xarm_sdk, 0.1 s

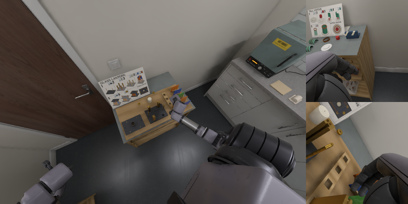R 350 -488 1004, -15 -39 -91, 94 -35 0, 34, tips 15 22 124, 23 72 125, 5 71 126, -11 40 66, -27 38 59. L 479 359 1159, 34 0 -94, 19 -98 7, 96, tips 15 12 123, 26 -105 124, 5 -106 125, -16 -106 122, -40 -102 103. Base. Camera 204 -47 1822, 32 -34 -88, -73 -69 0
right.set_servo_cartesian([350.1, -488.5, 1003.8, -180.0, 24.7, 69.5])
right.set_gripper_position(304)
right.move_thumb(15.1, 22.2, 124.1)
right.move_index(22.7, 71.6, 125.5)
right.move_middle(5.0, 71.4, 125.6)
right.move_ring(-11.3, 40.0, 66.0)
right.move_little(-27.1, 37.9, 59.3)
left.set_servo_cartesian([479.3, 359.4, 1159.3, 175.9, -19.5, 12.6])
left.set_gripper_position(850)
left.move_thumb(15.0, 12.0, 123.1)
left.move_index(25.9, -105.4, 124.4)
left.move_middle(5.0, -106.2, 125.3)
left.move_ring(-16.1, -106.4, 121.7)
left.move_little(-39.7, -102.0, 103.2)
base.move(0.0, 0.0, 0.0)

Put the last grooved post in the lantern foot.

right.set_servo_cartesian([350.0, -488.4, 999.8, -180.0, 24.9, 69.6])
right.move_thumb(15.0, 22.0, 124.1)
right.move_index(22.8, 70.6, 125.5)
right.move_middle(5.0, 70.8, 125.6)
right.move_ring(-11.5, 39.7, 65.5)
right.move_little(-27.2, 38.0, 59.4)
left.set_servo_cartesian([479.2, 359.6, 1159.3, 175.9, -19.5, 12.6])
base.move(0.1, 0.0, 0.0)
